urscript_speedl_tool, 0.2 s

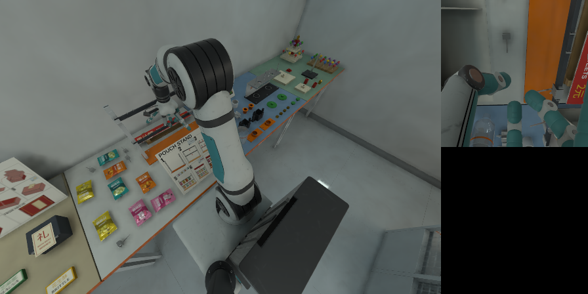R -263 574 566, -4 100 2, 18 -2 98, 25, tips 0 -20 146, 113 -37 129, 13 16 147, -12 17 147, -111 -36 131. Base. Camera 863, 0 82 57, 100 0 0

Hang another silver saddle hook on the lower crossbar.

speedl(in_tool([0.003, -0.059, -0.004, 0.24, 0.17, 1.32]), a=5)
rq_move(215)
set_thumb([0.000, 0.000, 0.000])
set_index([0.000, 0.000, 0.000])
set_middle([0.000, 0.000, 0.000])
set_ring([0.000, 0.000, 0.000])
set_little([0.000, 0.000, 0.000])
set_base([0.000, 0.000, 0.00])
